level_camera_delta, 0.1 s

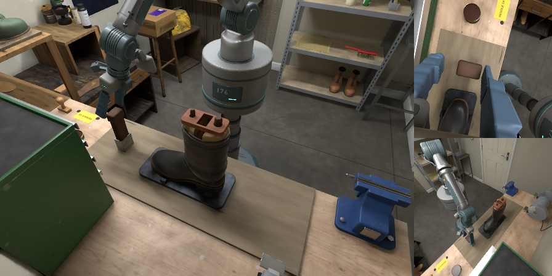R -314 532 689, -29 94 16, 47 0 88, 72. Base. Camera 1627, 0 72 70, 100 -1 0

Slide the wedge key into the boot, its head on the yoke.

R501523500500499500500 B500500500
